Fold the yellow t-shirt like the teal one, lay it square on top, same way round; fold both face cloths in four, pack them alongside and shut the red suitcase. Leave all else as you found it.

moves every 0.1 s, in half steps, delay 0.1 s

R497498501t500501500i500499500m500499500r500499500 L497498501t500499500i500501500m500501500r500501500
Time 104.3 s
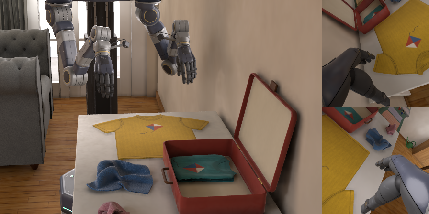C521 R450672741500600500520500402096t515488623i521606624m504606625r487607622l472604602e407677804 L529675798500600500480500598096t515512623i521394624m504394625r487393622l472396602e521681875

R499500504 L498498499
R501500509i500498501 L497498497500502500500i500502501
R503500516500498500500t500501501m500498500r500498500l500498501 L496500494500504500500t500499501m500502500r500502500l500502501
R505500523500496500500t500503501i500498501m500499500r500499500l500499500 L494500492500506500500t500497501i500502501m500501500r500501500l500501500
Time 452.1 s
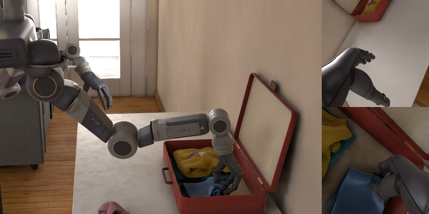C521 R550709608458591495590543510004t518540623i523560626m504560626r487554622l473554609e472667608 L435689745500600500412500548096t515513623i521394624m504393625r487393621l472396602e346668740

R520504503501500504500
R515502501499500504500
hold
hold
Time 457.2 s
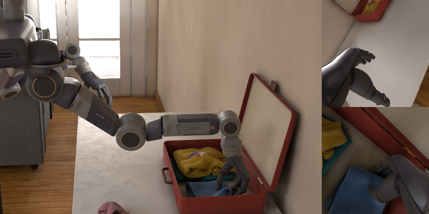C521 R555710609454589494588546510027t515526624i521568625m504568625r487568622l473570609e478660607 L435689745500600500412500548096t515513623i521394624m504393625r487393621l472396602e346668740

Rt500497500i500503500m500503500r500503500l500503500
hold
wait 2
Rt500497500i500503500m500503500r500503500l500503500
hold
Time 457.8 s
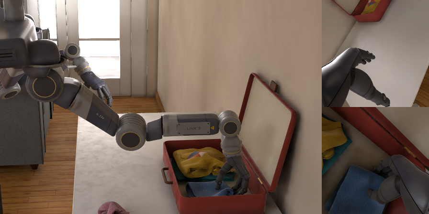C521 R555710609454589494588546510033t515523624i521571625m504571625r487571622l473573609e478660607 L435689745500600500412500548096t515513623i521394624m504393625r487393621l472396602e346668740

hold
hold
R500498500501500496500t500497500i500503500m500503500r500503500l500503500
R500494500503500491500t500497500
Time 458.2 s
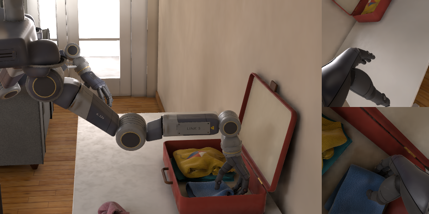C521 R555710609455589495588546510038t515520624i521573625m504574625r487574622l473576609e478660607 L435689745500600500412500548096t515513623i521394624m504393625r487393621l472396602e346668740

R503490499503500484500t500495500i500505500m500504500r500504500l500505500
R507484498503500480500i500503500r500503500l500503500
R508478501501500479500m500502500
R508474501503500480500l500501500
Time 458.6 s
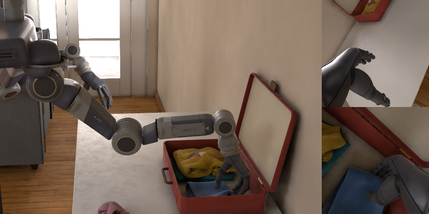C521 R557708609466594496594534511047t515516624i521578625m504578625r487578622l472581609e473666608 L435689745500600500412500548096t515513623i521394624m504393625r487393621l472396602e346668740

R506472500503500478500t500499500i500501500m500501500r500501500l500501500
R504468499503500478500
R503468499501500484500
R500468500501500490500
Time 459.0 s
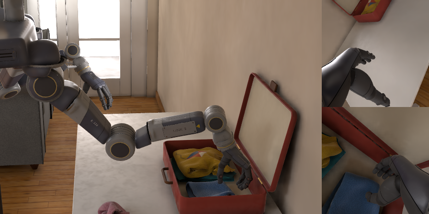C521 R559702609482598498598518511049t515515624i521579625m504579625r487579622l472581609e469670608 L435689745500600500412500548096t515513623i521394624m504393625r487393621l472396602e346668740

R498470499
R496470499
R494470498499500502500
R492468497
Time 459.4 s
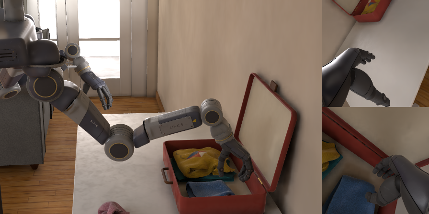C521 R559695609485599498598515511049t515515624i521579625m504579625r487579622l472581609e470669609 L435689745500600500412500548096t515513623i521394624m504393625r487393621l472396602e346668740

R490470499501500503500
R488474498501500504500
R489480496
R492484497
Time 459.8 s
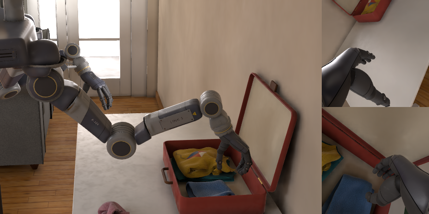C521 R557689609483598498598517511049t515515624i521579625m504579625r487579622l472581609e471668609 L435689745500600500412500548096t515513623i521394624m504393625r487393621l472396602e346668740

R494490498
hold
hold
hold
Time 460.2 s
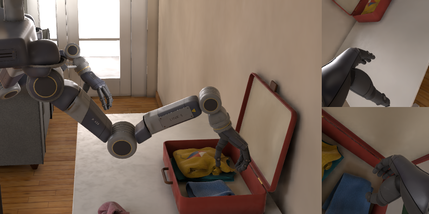C521 R556688609482598498598518511049t515515624i521579625m504579625r487579622l472581609e472668609 L435689745500600500412500548096t515513623i521394624m504393625r487393621l472396602e346668740

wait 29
R496500499i500499500m500499500
R496502499501500498500t500502500i500497500m500497500r500498500l500498500
R494506498502500494500t501506500m500499500
R492508497500500494500t500503500i500497500m500497500r500497500l500497500
R492512497500500494500t500506500i500497500r500496500l500496500
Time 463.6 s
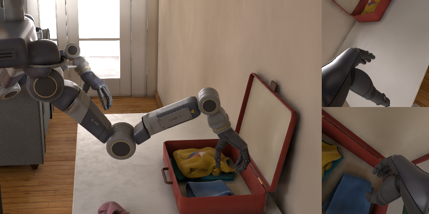C521 R555689609485599499598515511044t515518624i521576625m504577625r487578622l472580609e469670609 L435689745500600500412500548096t515513623i521394624m504393625r487393621l472396602e346668740

R492512499503500492500t501515497i500492499m500495499r500494500l500494500
R491514497503500491500t500501500i500499500m500498500
R491514497501500490500t501509498i500495499m500496499r500495500l500495500
R491514497501500492500t499497502i500499501m500498501
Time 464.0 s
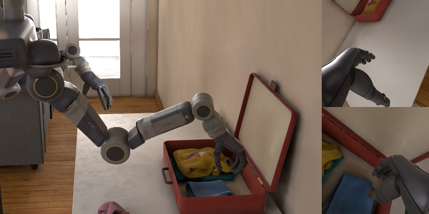C521 R554692608491600500599509511032t515526623i521572625m504573625r487572622l472574609e464675609 L435689745500600500412500548096t515513623i521394624m504393625r487393621l472396602e346668740

R491514497503500492500t500501501i500497501m500496501r500495500l500495500e479516505
R491516497503500492500t499500501i500497501m500496501
R490516499503500492500t500504500i500495500m500495500r500495500l500495500
R491516497503500492500t500504500i500494500m500494500
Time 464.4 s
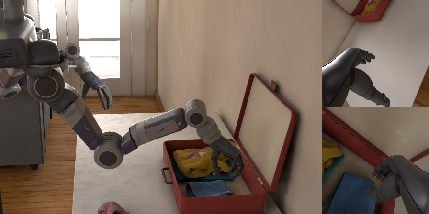C521 R553695608497600501599503511027t515527624i521568626m504569626r487567622l472569609e459678609 L435689745500600500412500548096t515513623i521394624m504393625r487393621l472396602e346668740

R491516497502500494500t500505499i500496499m500498499r500495500l500495500
R491516497502500494500t501516495i500491497m500495498
R491518497t500503500i500495500m500495500r500495500l500495500
R491520497501500496500t500500501i500498501m500496501
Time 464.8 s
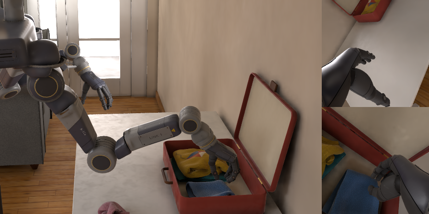C521 R551699608502600503599498511009t516537622i521560624m504564624r487562622l472563609e455682608 L435689745500600500412500548096t515513623i521394624m504393625r487393621l472396602e346668740

R491520497502500494500t499496503i500500502m500497501r500494500l500495500
R491522497t500501501i500496500m500495500r500494500l501495500
R492522497501500496500t500503500i500495500m500494500r500494500l501495500
R494524498501500496500t500505500i500494500m500495500r500495499l500495500
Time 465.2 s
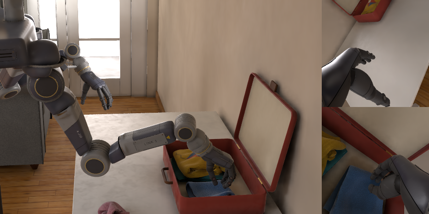C521 R549704608505600504599495511007t515535624i521557626m504558625r487555622l472558609e450684608 L435689745500600500412500548096t515513623i521394624m504393625r487393621l472396602e346668740

R494526498501500496500t500505500i500495500m500495500l500496500
R494528498t500504500i500495500m500495500r500498500
R494526498501500498500t500505500i500494499m500494500r500495500l500495500
R496520499t500505500i500494499m500494500
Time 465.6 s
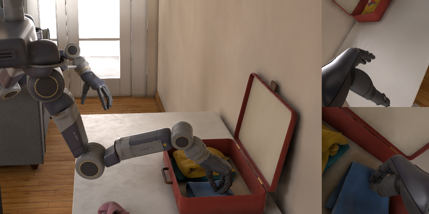C521 R549709607507600504599493511000t515540625i521552626m504553626r487551621l472553609e447686607 L435689745500600500412500548096t515513623i521394624m504393625r487393621l472396602e346668740

R498514499501500498500t500506500
Rt500506499
Rt502517493i498491496m501495497
Rt504530485i497483493m501492495
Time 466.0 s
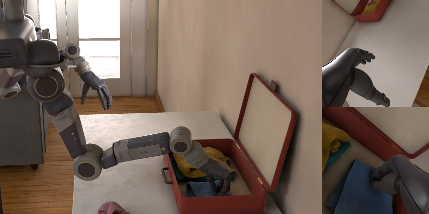C521 R549712607508600505599491511000t514542626i522550626m504548626r487547622l472549609e445686607 L435689745500600500412500548096t515513623i521394624m504393625r487393621l472396602e346668740

Rt506537478i497478489m501489493
hold
Rt506533481
Rt506532481
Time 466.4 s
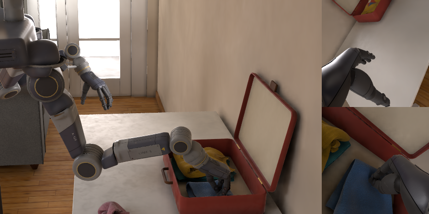C521 R549712607508600505599491511000t514548623i522550625m505548625r487547621l472549609e445686607 L435689745500600500412500548096t515513623i521394624m504393625r487393621l472396602e346668740

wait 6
R498504499
R501504498
R503504499
R506504500
R508504501
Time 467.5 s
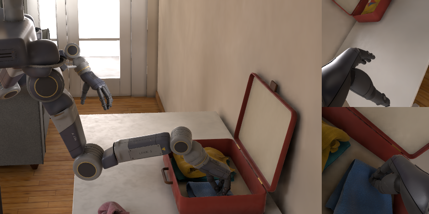C521 R549712607508600505599491511000t514548623i522549625m505547625r487546621l472549609e446686607 L435689745500600500412500548096t515513623i521394624m504393625r487393621l472396602e346668740

R511504500
R511504500
R509504499
R506504500
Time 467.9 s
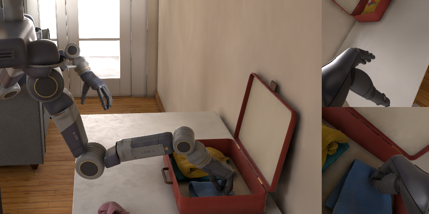C521 R551712608508600505599491511000t514548623i522549625m505547625r488546621l472549609e448685607 L435689745500600500412500548096t515513623i521394624m504393625r487393621l472396602e346668740

R504504499
hold
hold
hold
hold
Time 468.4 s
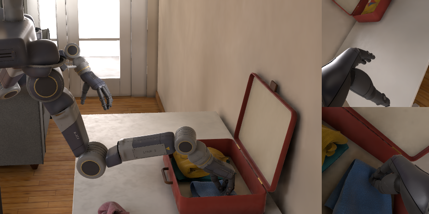C521 R552712608508600505599491511000t514548623i522549625m505547625r488545621l472549609e449685607 L435689745500600500412500548096t515513623i521394624m504393625r487393621l472396602e346668740

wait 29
R503504499
R507504498
R511504500
R515504501501500498500
R518504502
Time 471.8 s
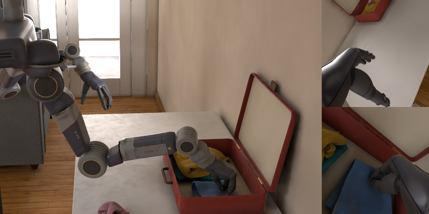C521 R554712608508600505599491511000t514548623i522549625m505547625r488545621l472549609e450684607 L435689745500600500412500548096t515513623i521394624m504393625r487393621l472396602e346668740

R521504501501500498500
R521504501501500498500
R521504501501500496500
R519504500501500496500
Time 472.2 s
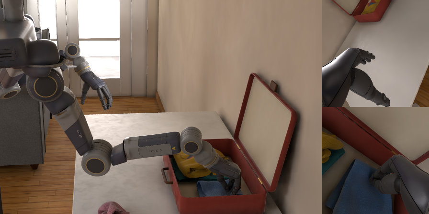C521 R559712609510599505599489511000t514548623i522549625m505547625r488545621l472549609e453682608 L435689745500600500412500548096t515513623i521394624m504393625r487393621l472396602e346668740

R516504501501500496500
R513504500
R508504501501500498500
R504504499
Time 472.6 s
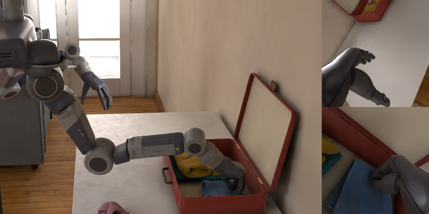C521 R562712610513599506599487511000t514548623i522549625m505547625r488545621l472549609e455682608 L435689745500600500412500548096t515513623i521394624m504393625r487393621l472396602e346668740

hold
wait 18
R499502497
R498492499
R498480499
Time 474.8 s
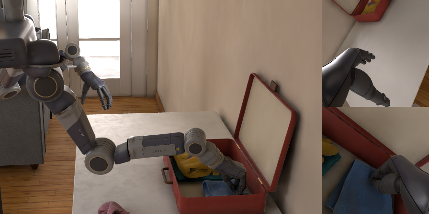C521 R562711610513599506598486511000t514548623i522549625m505548625r488546621l472549609e455681608 L435689745500600500412500548096t515513623i521394624m504393625r487393621l472396602e346668740

R496466499
R492456497t506531481m500489494
R488452498497500501500t504522488i497486493m500494496r500503501l500503500
R486454497497500503500t502506497i499495497m499500498r500505500l500505500
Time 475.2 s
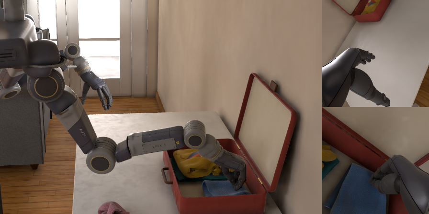C521 R561703609513599505599487511000t514548623i523549625m504548626r487547621l472550609e456681608 L435689745500600500412500548096t515513623i521394624m504393625r487393621l472396602e346668740

R484458497499500504500t501486501i498510500m500512499r500512500l499512501
R480462495499500504500t500490502i496506501m499505500r500506500l500505500
R478466497497500503500t501483503i499510501m500508501r500508500l499509500
R476470496t501492502i499505501m500504501l501504499
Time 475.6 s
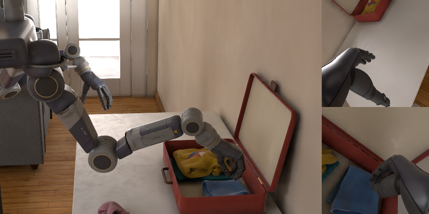C521 R558695609511599503599489511000t515540623i522555625m504556625r487556622l472558610e457680609 L435689745500600500412500548096t515513623i521394624m504393625r487393621l472396602e346668740

R472472495499500502500t500489500i499510500m500510500r500509500l500507500
R470474494499500504500t500498500i499503500m500503500r500503500l501502500
R468476493t500492500i500508500m500509500r500509500l501508500
R465480492497502501500t500497500i500503500m500503500r500503500l501504500
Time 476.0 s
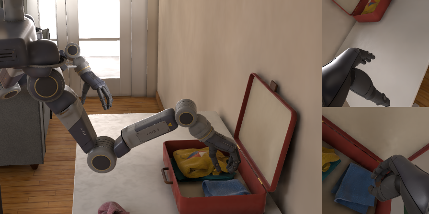C521 R552689608509600502599491511017t515531624i521563626m504563625r487563621l472564609e456681609 L435689745500600500412500548096t515513623i521394624m504393625r487393621l472396602e346668740

R459480490t500492500i500508500m500508500r500508500l500509500
R455480491500502500500t500498500i500502500m500502500r500502500l500502500
R449484489t500493500i500507500m500507500r500507500l500507500
R443486487502502501500t500497500i500502500m500502500r500503500l500502500
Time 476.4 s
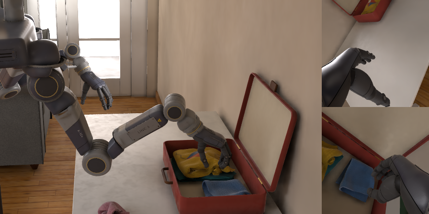C521 R541685606509600501599491510030t515524624i521570626m504570625r487570622l473572609e451684608 L435689745500600500412500548096t515513623i521394624m504393625r487393621l472396602e346668740

R445488487t500493500i500506500m500506500r500506500l500506500
R451490489499502502500t500497500i500502500m500502500r500502500l500502500
R461494491499502502500t500496500i500504500m500504500r500504500l500505500
R473496493
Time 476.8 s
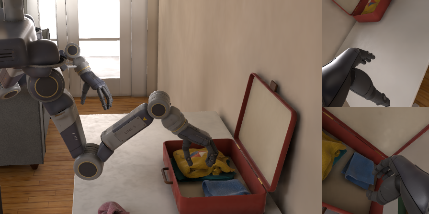C521 R530683604509600501599491508041t515519624i521574626m504575625r487575622l473577610e445687607 L435689745500600500412500548096t515513623i521394624m504393625r487393621l472396602e346668740

Rm500502500
R497500497
R499500497
hold
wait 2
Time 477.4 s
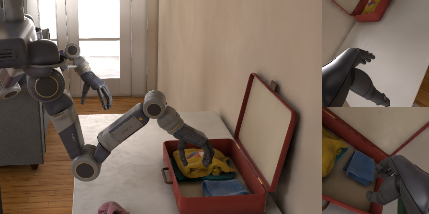C521 R529683603508600501599492508044t515517624i521576626m504577625r487577622l472580610e444687607 L435689745500600500412500548096t515513623i521394624m504393625r487393621l472396602e346668740

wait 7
R493498491t500499500i500501500r500501500
R483496483m500501500
R473494476
R464492470t500498500i500502500m500502500r500501500l500501500
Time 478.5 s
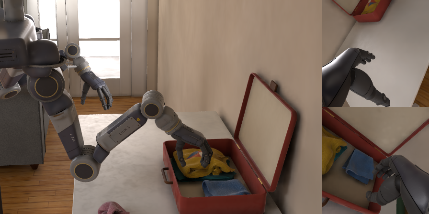C521 R525682601508600501599492508045t515517624i521577626m504577626r487578622l472580610e443688606 L435689745500600500412500548096t515513623i521394624m504393625r487393621l472396602e346668740

R456492463r500501500
R449492459r500502500l500502500
R447492458m500501500
R447496458
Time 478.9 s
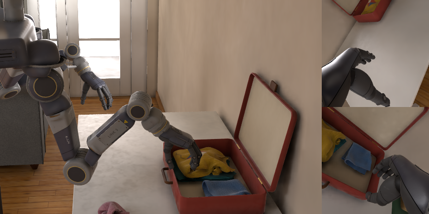C521 R516680593509600501599491508048t514515624i521579626m504579626r487579622l472581610e439689604 L435689745500600500412500548096t515513623i521394624m504393625r487393621l472396602e346668740

R448498461500502500500
R447500463500506500500
R450500466500506500500
R457500470499506502500
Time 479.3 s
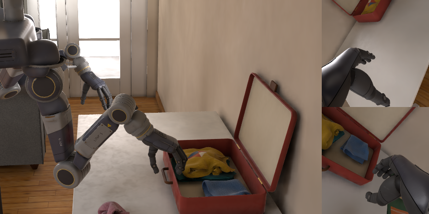C521 R504680584509600501599491505049t514515624i521579626m504579626r487580621l472582610e431691601 L435689745500600500412500548096t515513623i521394624m504393625r487393621l472396602e346668740

R467500478
R477500486500502500500
R488500492
R495500496
